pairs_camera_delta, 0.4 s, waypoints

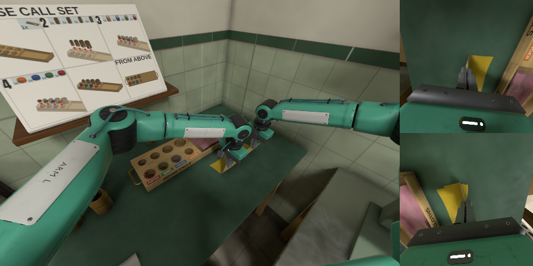R 262 61 752, -3 74 68, 63 54 -56, 2. L 125 135 665, -3 75 67, -63 -53 56, 2. Base. Head -8 40. Camera 1416, 0 -76 -65

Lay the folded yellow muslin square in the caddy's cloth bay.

R: position x=-55 y=-151 z=-17 rotation rx=+13.4 ry=-7.2 rz=+8.4 grip=+3 | L: position x=-54 y=-147 z=-13 rotation rx=+13.5 ry=-7.1 rz=+8.5 grip=+3 | base forward=+0 left=+0 turn_left=+0.0
